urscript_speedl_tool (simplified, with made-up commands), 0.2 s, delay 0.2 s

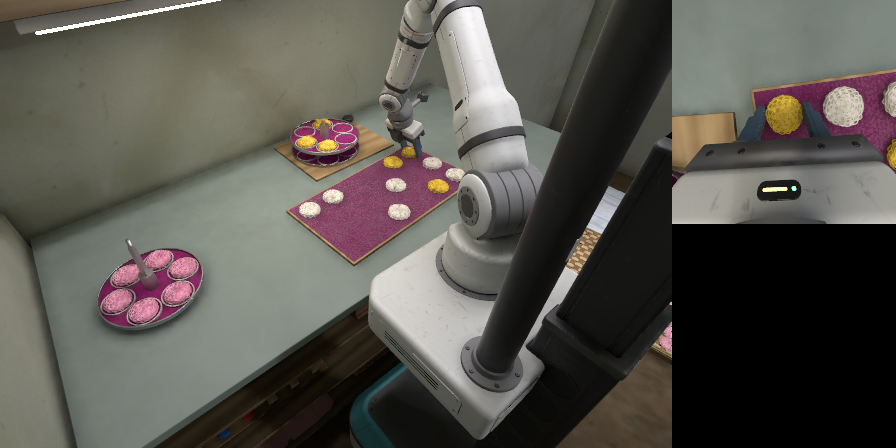R 214 640 1063, 33 91 26, 62 0 -79, 53. Base. Camera 1469, -3 67 74, 100 4 0

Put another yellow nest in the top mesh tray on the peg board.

speedl(in_tool([0.031, -0.025, -0.089, -0.04, 0.00, 0.08]), a=5)
rq_move(139)
set_base([0.000, 0.000, 0.00])
